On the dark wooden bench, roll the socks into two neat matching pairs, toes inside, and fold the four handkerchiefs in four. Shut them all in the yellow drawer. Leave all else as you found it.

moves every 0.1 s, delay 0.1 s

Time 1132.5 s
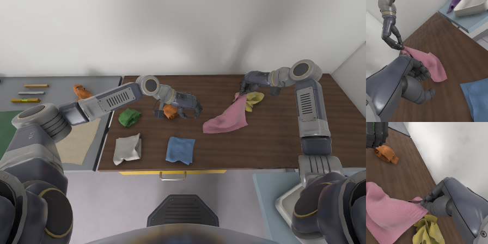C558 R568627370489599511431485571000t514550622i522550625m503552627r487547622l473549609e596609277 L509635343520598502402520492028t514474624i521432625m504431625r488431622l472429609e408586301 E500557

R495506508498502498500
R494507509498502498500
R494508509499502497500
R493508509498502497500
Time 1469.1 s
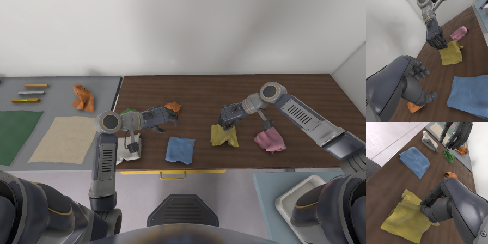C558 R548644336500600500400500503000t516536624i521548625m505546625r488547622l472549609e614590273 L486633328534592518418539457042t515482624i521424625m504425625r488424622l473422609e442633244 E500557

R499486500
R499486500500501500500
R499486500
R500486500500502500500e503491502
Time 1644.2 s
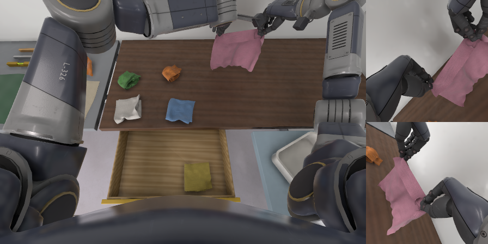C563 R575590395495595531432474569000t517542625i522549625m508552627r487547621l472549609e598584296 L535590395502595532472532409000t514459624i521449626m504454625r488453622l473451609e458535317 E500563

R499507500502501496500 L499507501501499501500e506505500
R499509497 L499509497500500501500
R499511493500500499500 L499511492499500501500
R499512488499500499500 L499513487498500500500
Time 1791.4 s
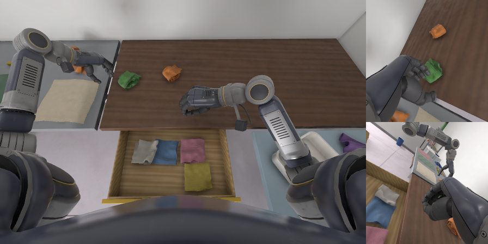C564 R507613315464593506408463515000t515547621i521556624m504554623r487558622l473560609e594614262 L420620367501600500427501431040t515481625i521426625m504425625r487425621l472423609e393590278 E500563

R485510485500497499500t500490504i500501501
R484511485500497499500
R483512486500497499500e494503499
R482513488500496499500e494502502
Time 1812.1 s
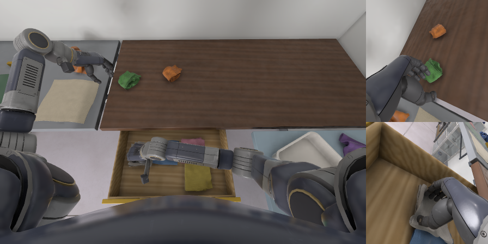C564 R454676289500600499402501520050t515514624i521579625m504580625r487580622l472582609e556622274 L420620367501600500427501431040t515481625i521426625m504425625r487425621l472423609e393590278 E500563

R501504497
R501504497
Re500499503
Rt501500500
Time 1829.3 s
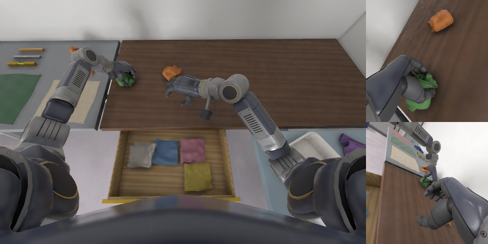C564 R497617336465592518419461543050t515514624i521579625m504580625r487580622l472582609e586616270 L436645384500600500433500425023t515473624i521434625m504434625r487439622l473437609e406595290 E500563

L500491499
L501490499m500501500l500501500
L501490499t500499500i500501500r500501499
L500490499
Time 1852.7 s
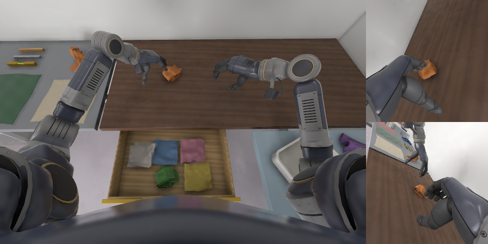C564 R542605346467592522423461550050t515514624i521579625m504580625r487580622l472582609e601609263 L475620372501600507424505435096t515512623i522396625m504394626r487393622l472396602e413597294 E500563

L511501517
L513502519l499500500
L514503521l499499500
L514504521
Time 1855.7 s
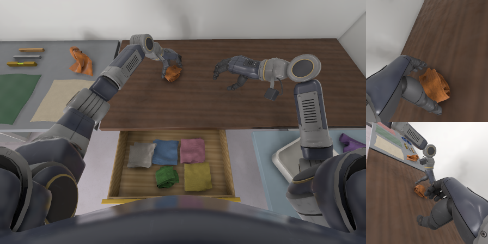C563 R536606346467592521422461549050t515514624i521579625m504580625r487580622l472582609e596611264 L484641396500600507426504433096t515512623i522396625m504394625r487393622l473399604e429592308 E500563

L500508499499500500500
L500508498
L499507499499500500500
L499506499
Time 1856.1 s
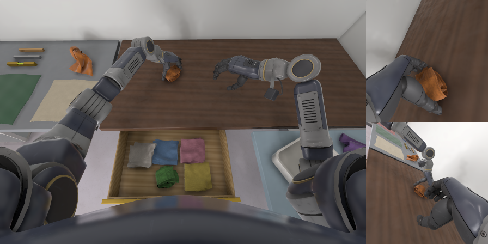C563 R536606346467592521422461549050t515514624i521579625m504580625r487580622l472582609e596611264 L484645396500600505426503433096t515512623i522396625m504394625r487393622l473399604e430593308 E500563

L500504499
L500503499
hold
hold
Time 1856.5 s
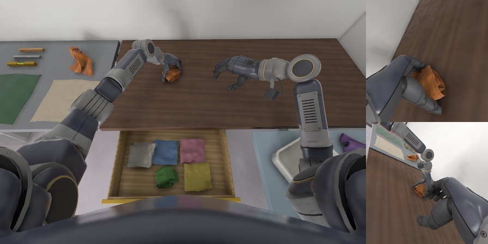C563 R536606346467592521422461549050t515514624i521579625m504580625r487580622l472582609e596611264 L484647396500600504426503433096t515512623i522396625m504394625r487393622l473399604e431593308 E500563

hold
hold
hold
L499499498
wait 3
Lt503485501m500514500r500508501l500511505
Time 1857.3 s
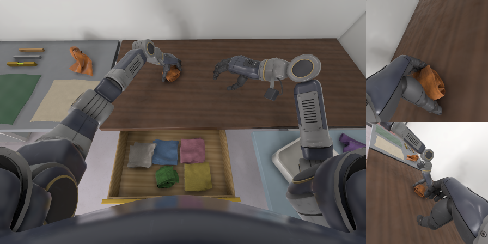C563 R536606346467592521422461549050t515514624i521579625m504580625r487580622l472582609e596611264 L484647396500600504426503433096t515512623i522396625m504394625r487393622l473399604e431593308 E500563

Lt503485502i501500500m500517501r500511502
Lt503485501i501500500m500515500r500510501
Lt501493500i500499500r500508500l500503501
Lr500506499
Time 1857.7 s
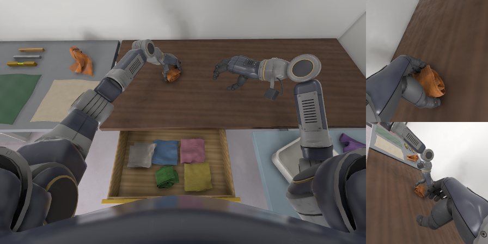C563 R536606346467592521422461549050t515514624i521579625m504580625r487580622l472582609e596611264 L484647396500600504426503433075t518495625i522397625m504412626r488406623l473410609e431593308 E500563

Li499500500r500506499
Li500502501r500505499
hold
Li500501500
Li500501500
Li500502500
Li500504501
Lt501494500i499502500m500507500r500507500l498499499
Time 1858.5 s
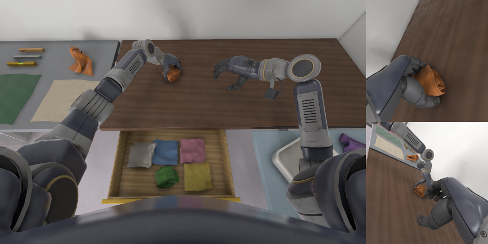C563 R536606346467592521422461549050t515514624i521579625m504580625r487580622l472582609e596611264 L484647396500600504426503433072t518494625i522400626m504412625r488413622l473411609e431593308 E500563

Lt502486500i500511502m500512500r500514500l497502501
Li500516502m500512500l498504501
Li500516502m500508500l499505501
Li500510500l499501500
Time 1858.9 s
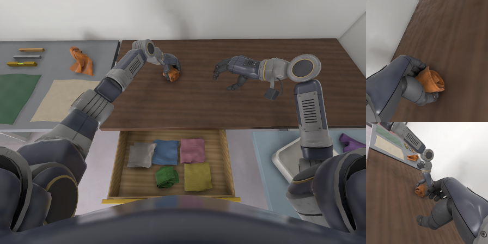C563 R536606346467592521422461549050t515514624i521579625m504580625r487580622l472582609e596611264 L484647396500600504426503433045t520481625i521416628m504425626r488426622l470415610e431593308 E500563

Li500506499r500501500l500503500
Li500504499l501504500
Li500505499
Li500505499l501504500
Li500505499l501504500
Ll501504499
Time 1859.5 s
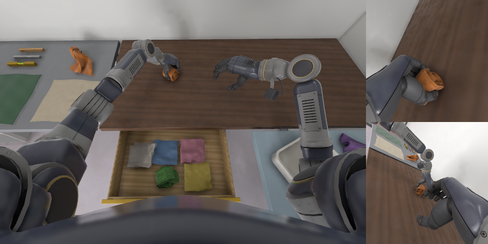C563 R536606346467592521422461549050t515514624i521579625m504580625r487580622l472582609e596611264 L484647396500600504426503433038t520480625i521427626m504427626r488427622l472422610e431593308 E500563

Ll501504499
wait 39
L500497498
L499496498
L499495498
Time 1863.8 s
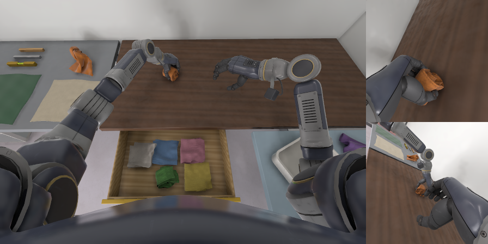C563 R536606346467592521422461549050t515514624i521579625m504580625r487580622l472582609e596611264 L484646396500600504426503433037t520480625i521427626m504427626r488427622l473425609e431593308 E500563

L499494498
L499493498
L498492497499500500500
L498491497
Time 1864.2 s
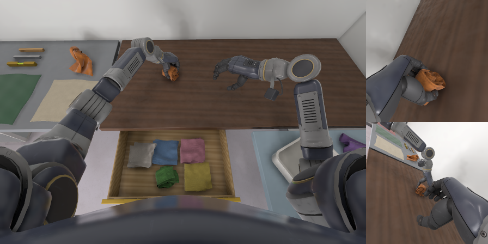C563 R536606346467592521422461549050t515514624i521579625m504580625r487580622l472582609e596611264 L483644395500600504426502433037t520480625i521428626m504427626r488427622l473425609e429593308 E500563

L499490497
L499490497
L499490497
L498491497e495495501
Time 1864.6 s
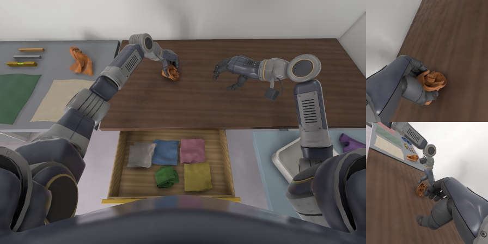C563 R536606346467592521422461549050t515514624i521579625m504580625r487580622l472582609e596611264 L483640395499600503426502433037t520480625i521428626m504427626r488427622l473425609e428592308 E500563

L499492497
L499493497
L499493498
L499494498
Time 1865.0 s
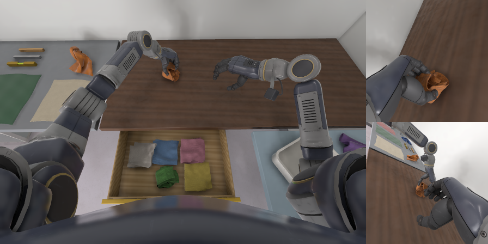C563 R536606346467592521422461549050t515514624i521579625m504580625r487580622l472582609e596611264 L483637394500600503426502433037t520480625i521428626m504427626r488427622l473425609e426591308 E500563

L499496498
hold
hold
hold
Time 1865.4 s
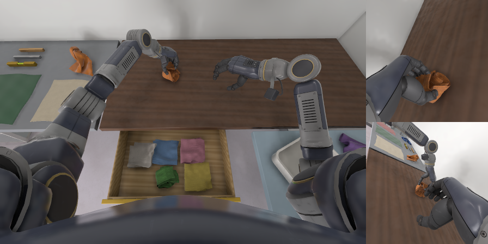C563 R536606346467592521422461549050t515514624i521579625m504580625r487580622l472582609e596611264 L483636394499600503426502433037t520480625i521428626m504427626r488427622l473425609e426591308 E500563

hold
hold
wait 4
Lt495506500i500493500m500494500r500494500l500494500
L500500500t495514500i500485500m500486500r500486500l500485500
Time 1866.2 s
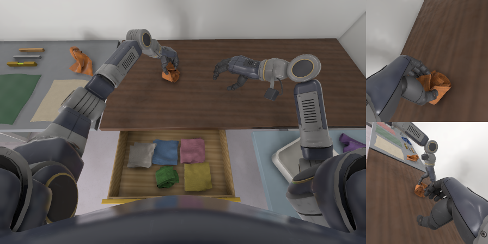C563 R536606346467592521422461549050t515514624i521579625m504580625r487580622l472582609e596611264 L483636394500600503426502433040t519481625i521426626m504425626r488425622l473423609e426591308 E500563

L501500501t496522500i500478500m500480500r500482501l500482498
L502501501t499524499i500477499m500476500r500478500l500482495
L501501501t500519498i500484499m500480500r500480499l500486493
L501501501i500491498
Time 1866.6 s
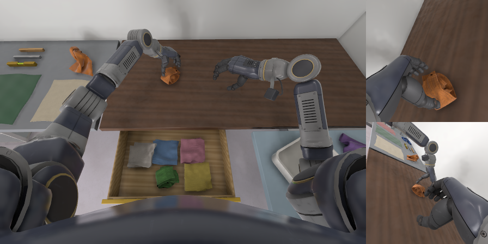C563 R536606346467592521422461549050t515514624i521579625m504580625r487580622l472582609e596611264 L483637395500600503426502433095t515508624i521398625m504398626r488399622l473402606e427590309 E500563

L501501500t500504499i500496499
L501501499l499496498
hold
hold
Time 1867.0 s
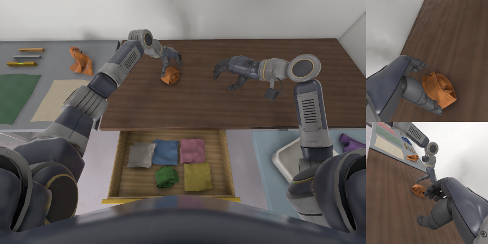C563 R536606346467592521422461549050t515514624i521579625m504580625r487580622l472582609e596611264 L484637395499600503426502433096t515512623i521395625m504393626r488394621l472397603e428590309 E500563

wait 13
L499499498
L497499496
L496500494500499500500
L496501494
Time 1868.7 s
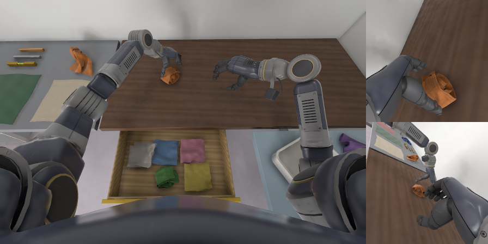C563 R536606346467592521422461549050t515514624i521579625m504580625r487580622l472582609e596611264 L483637394500600503426502433096t515512623i521395624m504393626r488394621l472396602e426591308 E500563

L496501494500498499500
L496502493
L496503494500498500500
L497503496500498500500
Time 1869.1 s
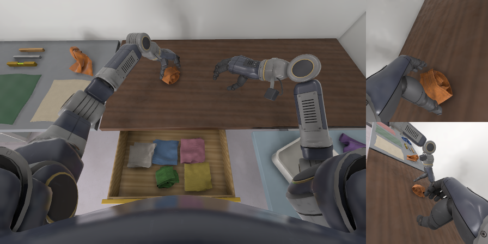C563 R536606346467592521422461549050t515514624i521579625m504580625r487580622l472582609e596611264 L482638392500600503427502431096t515512623i521395624m504393626r488394621l472396602e424593306 E500563

L499505497
L500507498
L500508499
L500508499
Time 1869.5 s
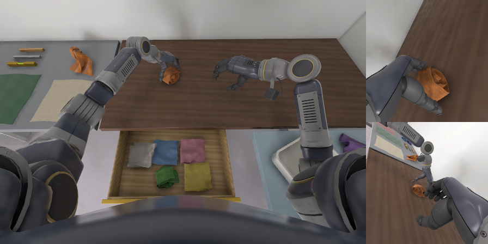C563 R536606346467592521422461549050t515514624i521579625m504580625r487580622l472582609e596611264 L481641391500600503428502430096t515512623i521395624m504393626r488394621l472396602e424595305 E500563

L500508499
L500507500
L500507500
L500506500
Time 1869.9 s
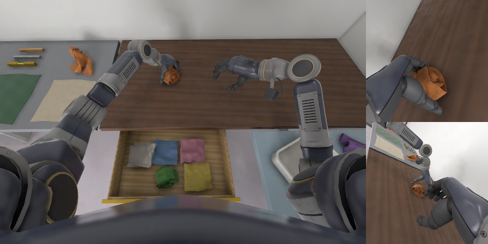C563 R536606346467592521422461549050t515514624i521579625m504580625r487580622l472582609e596611264 L481645392500600503428502430096t515512623i521395624m504393626r488394621l472396602e426596305 E500563

L500505499
L501504499
L500503499
hold
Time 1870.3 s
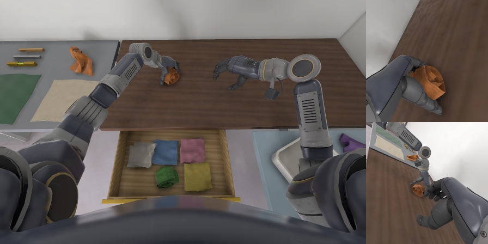C563 R536606346467592521422461549050t515514624i521579625m504580625r487580622l472582609e596611264 L482647392500600503428502430096t515512623i521395624m504393626r488394621l472396602e426596304 E500563

hold
hold
hold
L500499499t500492501i500508501m500509499r500509500l500506503
Lt500489501i500512501m500512499r500512500l500509505
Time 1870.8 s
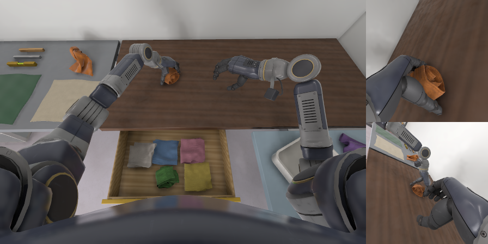C563 R536606346467592521422461549050t515514624i521579625m504580625r487580622l472582609e596611264 L482647392500600503428502430096t515510624i521397625m504396626r488396622l472397603e426596304 E500563

L501499500t500487501i500510500m500511500r500512500
Lt500487500i500506498m500512500r500512500l500506503
L501498500t500488500i500508499m500512500r500512500l500508503
L500498500500499500500t500488500i500512500m500512500r500512500l500510502
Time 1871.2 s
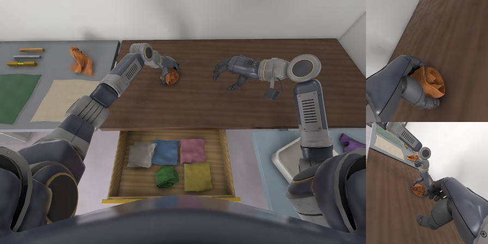C563 R536606346467592521422461549050t515514624i521579625m504580625r487580622l472582609e596611264 L482647392500600503428502430066t515493624i521411625m504413625r488413621l472408608e427596305 E500563

L501499500t500488500i500513500m500512500r500512500l500511501
L501499500t500489500i500512500m500512500r500512500l500512500
L501499500t500491500i500512500m500512500r500512500l500511500
L500499500t500491500i500512500m500512500r500510500l500511500
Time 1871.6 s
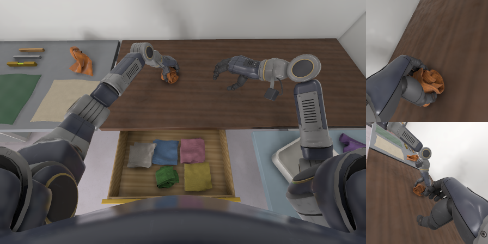C563 R536606346467592521422461549050t515514624i521579625m504580625r487580622l472582609e596611264 L483647393500600503429502430038t515480625i521427625m504428625r488429622l472424609e427596305 E500563

L500499500t500491500i500505500m500505500r500505500l500510500
Lt500497500i500505500m500504500r500503500l500505500
Lt500496500l500503500
Lt501486496i499508498m500505498r500506500l500506500
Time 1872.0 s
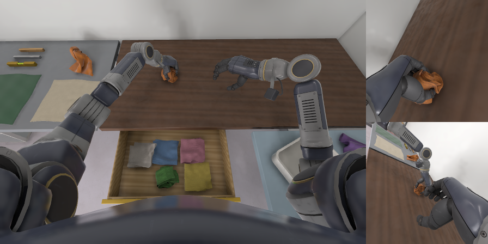C563 R536606346467592521422461549050t515514624i521579625m504580625r487580622l472582609e596611264 L483647393500600503429502430025t515474625i521434626m504435626r488435622l472432609e428595306 E500563

Lt503472490i499515495m501509497r500506500
Lt503472489i499516495m501509497r500506500l500505500
Lt502483494i500510497m500506499
Lt502489496i500507498m500504499l500502500
Lt501493498i500505499r500503500l500502500
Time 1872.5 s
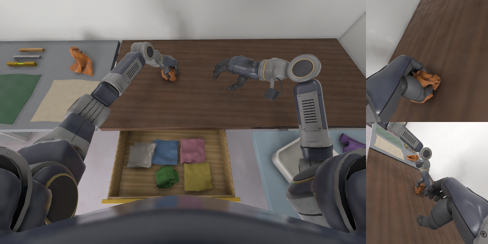C563 R536606346467592521422461549050t515514624i521579625m504580625r487580622l472582609e596611264 L483647393500600503429502430010t515464623i521439625m504439625r488441622l472440609e428595306 E500563

Lt501496499i500504499m500503499l500503500
Lt500498500i500503500m500502500
Lt500499500i500502500
Lt500499500
Lt500499500r500502499l500501500
Lt500499500i500501500
Lt500499500
Lt500499500m500501500r500501500
Lt500499500
hold
Lr500501500
hold
Lt500499500
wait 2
L500498499l500501500
L499497499m500501500
